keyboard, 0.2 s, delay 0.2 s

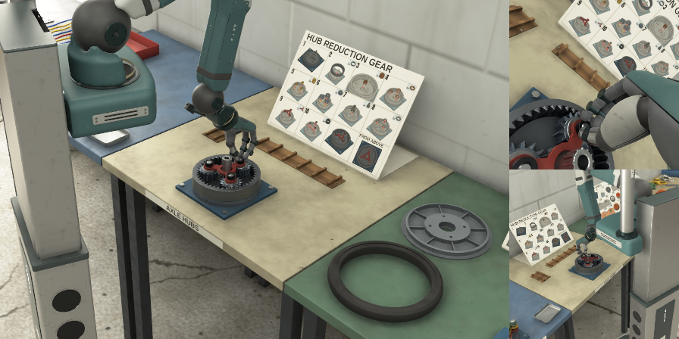R -5 996 1631, 1 100 0, 76 -1 65, 6, tips 15 37 124, 24 58 126, 6 57 122. Base. Camera 1084, 2 54 84, 100 -3 0

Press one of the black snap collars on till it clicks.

> a11 r19 s2 q1 x6 thumb -1 -2 0 index 0 0 -1 middle 0 -1 -1
